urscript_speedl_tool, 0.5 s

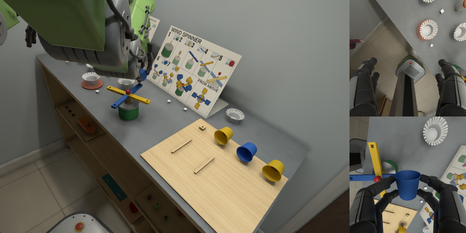R -92 405 746, 1 100 0, 40 0 92, 48, tips 19 -32 146, 18 32 146, -18 28 146, -18 -28 146. L -427 334 772, 0 100 0, 100 0 8, 126, tips 18 74 147, 18 -74 147, -18 -74 147, -18 74 147. Base. Camera 568, 8 63 77, 99 -12 0

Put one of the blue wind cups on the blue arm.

speedl(in_tool([0.001, 0.001, 0.026, 0.00, 0.00, 0.00]), a=5) # right
rq_move(162) # right
set_thumb([0.000, 0.000, 0.000]) # right
set_index([0.000, 0.000, 0.000]) # right
set_middle([0.000, 0.000, 0.000]) # right
set_ring([0.000, 0.000, 0.000]) # right
speedl(in_tool([0.000, 0.001, 0.000, 0.00, 0.00, 0.00]), a=5) # left
rq_move(0) # left
set_thumb([0.000, 0.000, 0.000]) # left
set_index([0.000, 0.000, 0.000]) # left
set_middle([0.000, 0.000, 0.000]) # left
set_ring([0.000, 0.000, 0.000]) # left
set_base([0.000, 0.000, 0.000])
